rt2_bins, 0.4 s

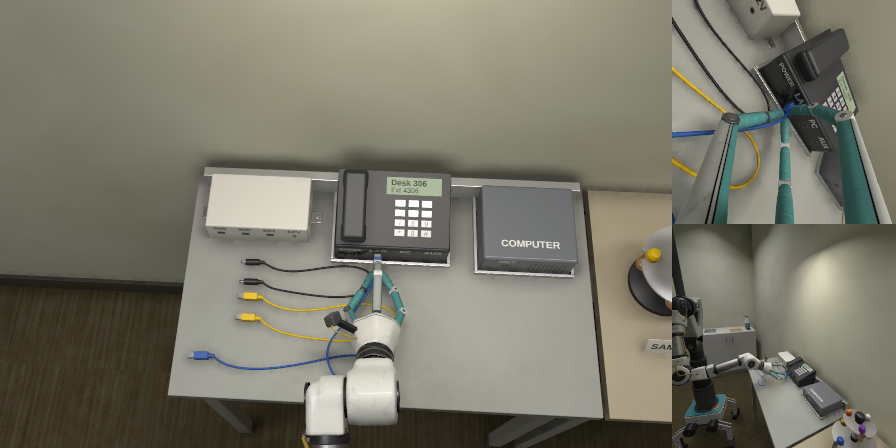R 687 -283 41, 82 19 -54, 46 -78 42, 11, tips 0 -7 200, 16 10 199, -7 6 200. Base. Camera 266 -347 1248, 38 12 -92, 29 -96 -1

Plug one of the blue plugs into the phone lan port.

0 128 128 128 128 128 128 244 128 131 127 128 128 128 130 121 126 128 128 128
